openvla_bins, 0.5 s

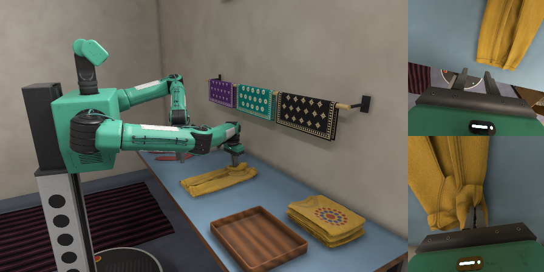R 168 154 1459, 12 92 36, -60 -22 77, 3. L -115 112 1309, 1 95 30, 51 25 -82, 40. Base. Camera 637, -3 -95 -31

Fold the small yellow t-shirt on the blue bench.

131 110 116 149 129 144 2 128 128 128 128 128 128 93 128 128 128
